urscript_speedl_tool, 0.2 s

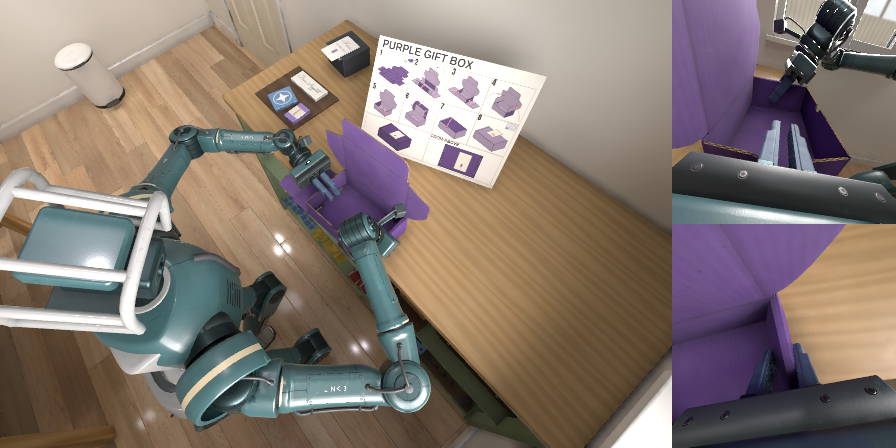R 43 820 367, 33 89 30, 67 1 -74, 26. L -95 790 492, 62 18 -76, -77 2 -63, 12. Base. Camera 1698, -10 89 45, 99 11 0

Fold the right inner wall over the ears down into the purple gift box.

speedl(in_tool([0.005, 0.018, -0.012, 0.00, 0.00, 0.00]), a=5) # right
rq_move(255) # right
speedl(in_tool([0.000, 0.000, 0.000, 0.00, 0.00, 0.00]), a=5) # left
rq_move(223) # left
set_base([0.000, 0.000, 0.00])
